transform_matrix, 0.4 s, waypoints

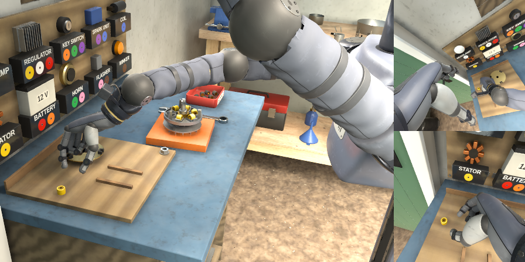R 703 157 64, 9 50 -86, 98 -19 -1, 18, tips 15 23 124, 15 70 125, 7 44 74, -10 40 66, -22 39 59. L 579 120 443, 0 0 -100, -100 -9 0, 96, tips 15 12 123, 21 -106 124, 4 -106 125, -13 -107 122, -28 -104 102. Base. Camera 331 877 570, 12 -88 -46, -98 -17 6
right matrix: 0.165 0.982 0.086 0.703 0.845 -0.186 0.502 0.157 0.509 -0.011 -0.861 0.064; gripper: 0.018; thumb: 0.015 0.023 0.124; index: 0.015 0.070 0.125; middle: 0.007 0.044 0.074; ring: -0.010 0.040 0.066; little: -0.022 0.039 0.059
left matrix: 0.089 -0.996 -0.002 0.579 -0.996 -0.089 -0.002 0.120 0.001 0.002 -1.000 0.443; gripper: 0.096; thumb: 0.015 0.012 0.123; index: 0.021 -0.106 0.124; middle: 0.004 -0.106 0.125; ring: -0.013 -0.107 0.122; little: -0.028 -0.104 0.102
base: 0.000 0.000 0.000

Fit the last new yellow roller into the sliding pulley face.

right matrix: 0.216 0.966 0.142 0.715 0.803 -0.258 0.536 0.181 0.555 -0.001 -0.832 0.045; little: -0.021 0.039 0.060
left matrix: 0.080 -0.997 -0.002 0.579 -0.997 -0.080 -0.002 0.120 0.002 0.002 -1.000 0.443
